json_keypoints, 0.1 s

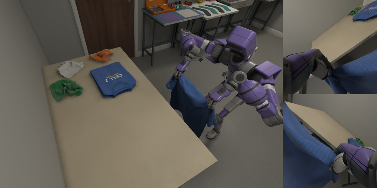R 466 -183 863, 2 1 -100, 99 15 2, 1, tips 11 46 121, 21 59 125, 4 65 127, -12 70 121. L 520 170 928, 3 0 -100, -100 0 -3, 0, tips 11 -49 120, 19 -58 125, 3 -57 126, -12 -51 122. Base. Camera 1217 516 1697, -34 -59 -73, -88 48 2
{"right": {"points": [464.1, -184.1, 983.3, 456.1, -184.7, 863.1, 476.7, -181.7, 863.5], "thumb": [11.0, 46.5, 120.6], "index": [20.9, 59.3, 125.3], "middle": [3.9, 65.4, 127.4], "ring": [-11.9, 69.7, 120.5]}, "left": {"points": [516.4, 169.2, 1047.5, 509.9, 169.6, 927.2, 529.9, 169.5, 927.8], "thumb": [11.0, -48.6, 120.5], "index": [19.3, -57.6, 125.3], "middle": [2.8, -57.3, 125.9], "ring": [-12.4, -51.0, 122.0]}, "base": [0.0, 0.0, 0.000]}

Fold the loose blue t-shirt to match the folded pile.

{"right": {"points": [464.0, -184.1, 983.7, 456.5, -184.7, 863.5, 476.2, -181.8, 863.9], "thumb": [19.8, 71.7, 105.7], "index": [19.7, 36.3, 114.9], "middle": [4.5, 48.1, 119.7], "ring": [-11.9, 67.4, 120.7]}, "left": {"points": [516.0, 169.2, 1048.1, 509.5, 169.7, 927.8, 529.5, 169.6, 928.4], "thumb": [19.9, -74.4, 105.0], "index": [19.8, -35.7, 115.2], "middle": [4.6, -45.5, 120.0], "ring": [-12.4, -51.5, 122.0]}, "base": [-6.8, 0.0, 0.000]}
